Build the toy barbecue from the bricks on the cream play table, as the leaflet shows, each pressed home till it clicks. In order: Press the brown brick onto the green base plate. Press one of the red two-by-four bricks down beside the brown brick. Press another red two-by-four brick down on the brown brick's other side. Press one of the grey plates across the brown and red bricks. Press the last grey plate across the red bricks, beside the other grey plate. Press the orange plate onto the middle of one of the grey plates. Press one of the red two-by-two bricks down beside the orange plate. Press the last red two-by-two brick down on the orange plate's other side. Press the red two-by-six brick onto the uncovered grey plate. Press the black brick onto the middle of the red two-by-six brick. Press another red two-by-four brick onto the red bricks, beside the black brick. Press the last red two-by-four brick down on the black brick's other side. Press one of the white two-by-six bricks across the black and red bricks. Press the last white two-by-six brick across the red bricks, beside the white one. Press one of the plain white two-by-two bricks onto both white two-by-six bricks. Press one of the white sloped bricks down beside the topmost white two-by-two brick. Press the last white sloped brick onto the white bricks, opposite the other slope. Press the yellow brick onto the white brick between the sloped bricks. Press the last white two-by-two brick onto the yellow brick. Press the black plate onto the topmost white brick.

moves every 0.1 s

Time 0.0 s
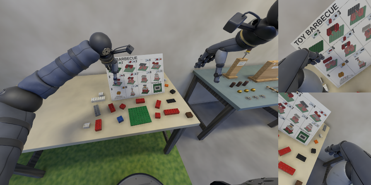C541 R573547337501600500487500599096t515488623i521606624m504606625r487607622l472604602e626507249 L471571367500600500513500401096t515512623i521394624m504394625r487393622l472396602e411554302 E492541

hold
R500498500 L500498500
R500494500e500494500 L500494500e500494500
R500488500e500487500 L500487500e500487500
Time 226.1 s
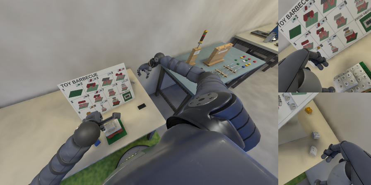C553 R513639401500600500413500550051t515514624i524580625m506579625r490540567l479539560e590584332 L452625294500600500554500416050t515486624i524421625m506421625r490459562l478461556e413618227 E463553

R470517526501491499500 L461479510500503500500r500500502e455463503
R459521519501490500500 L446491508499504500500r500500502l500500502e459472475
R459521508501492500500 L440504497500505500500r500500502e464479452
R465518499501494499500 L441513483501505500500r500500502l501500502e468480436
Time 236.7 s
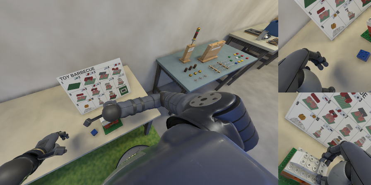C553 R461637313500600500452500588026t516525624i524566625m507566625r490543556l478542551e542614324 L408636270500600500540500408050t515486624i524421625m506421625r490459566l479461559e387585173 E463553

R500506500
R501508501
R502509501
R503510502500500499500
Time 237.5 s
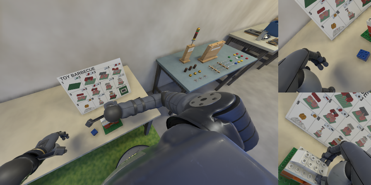C553 R461639314499600501452499588025t516525624i524566625m507566625r490543556l478542551e544613325 L408636271500600500540500408050t515486624i524421625m506421625r490459566l479461559e387585174 E463553

hold
hold
R502505502t501515496i499493498m499493497
R501501501499500499500t500499500i500499500m500499500
R501500500t500499500i500501500m500501500
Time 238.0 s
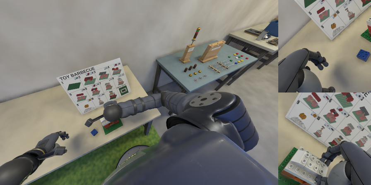C553 R461639314500600500452500587028t515523624i524566625m507567625r490543556l478542551e543613325 L408636270500600500540500408050t515486624i524421625m506421625r490459566l479461559e387585173 E463553

Rt500498500i500503500m500503500
R501500500t500498500i500504500m500504500
R500497500t500493500i500508500m500508500r500499502l500499502
R500488500t500491500i500510500m500511500r501497503l500499504
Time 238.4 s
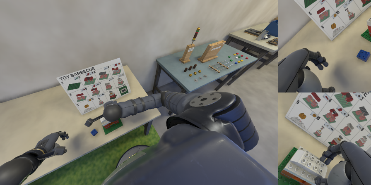C553 R461638313500600500452500588040t515519624i524573625m507573625r490542557l478541552e543613325 L408636270500600500540500408050t515486624i524421625m506421625r490459566l479461559e387585173 E463553

R502477502r500499505l500499503
R509466509500497500500t500497500r500499503l501499505
R518459517500494500500i499502500m499501500r500500502
R528460526500490500500r500500502l501499504e531474524
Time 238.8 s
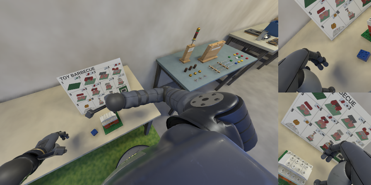C553 R467623319500600500446500584051t515514624i524579625m506580625r490541561l479540558e545609330 L408636270500600500540500408050t515486624i524421625m506421625r490459566l479461559e387585173 E463553

R535466531500486500500r500500502l500500502e549468524
R538469534500483500500r500500502
R539470534499481500500r500500502l500500501
R539472534499480500500r500500502
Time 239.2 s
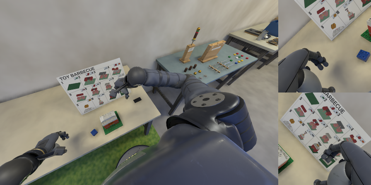C553 R483609333500600500426500567051t515514624i523580625m506580625r490541564l478539560e570593337 L408636270500600500540500408050t515486624i524421625m506421625r490459566l479461559e387585173 E463553

R539473535500479500500r500500502
R539474535500478500500
R539474535500478500500
R540475536499479500500
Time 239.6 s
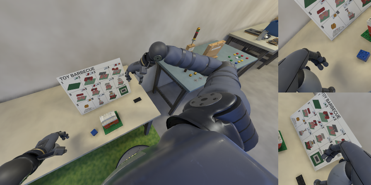C553 R500597349501600500408501539051t515514624i523580625m506580625r490541565l478539560e597570332 L408636270500600500540500408050t515486624i524421625m506421625r490459566l479461559e387585173 E463553

R540476537499479501500
R540477537500480501500
R539478536500482500500
R535483531500485500500
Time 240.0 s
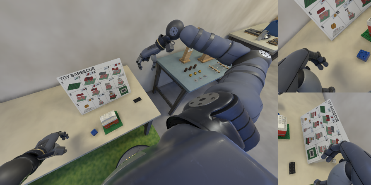C553 R518587365500600500401500512051t515514624i523580625m506580625r490541565l478539560e608554325 L408636270500600500540500408050t515486624i524421625m506421625r490459566l479461559e387585173 E463553

R529489526500489500500
R522495520500492500500
R515499513500495500500
R508502507
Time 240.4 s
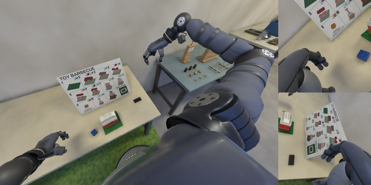C553 R527585372499600500400499501051t515514624i523580625m506580625r490541565l478539560e609553324 L408636270500600500540500408050t515486624i524421625m506421625r490459566l479461559e387585173 E463553

R504503503500499499500
hold
hold
hold
B503500502
